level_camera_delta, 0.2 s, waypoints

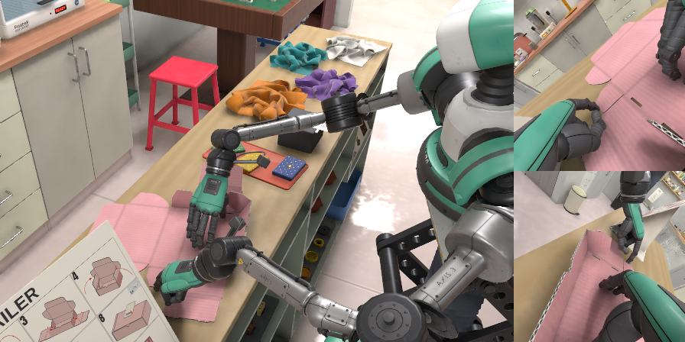R -57 860 916, -2 100 -2, -28 -3 -96, 96, tips 15 -15 122, 21 103 125, 4 109 123, -13 107 122, -28 103 103. L -109 866 708, -1 100 0, 96 1 -27, 0, tips 33 -78 95, 27 -111 121, 6 -40 64, -10 -37 59, -22 -38 54. Base. Camera 873, 3 59 80, 100 -5 0

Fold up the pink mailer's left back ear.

R502521503502499497495t500505502i500501500m501496502r500500500l500501499 L499508501512501497500t500500500i503503501m500500500r500500500l501501501 B500500500
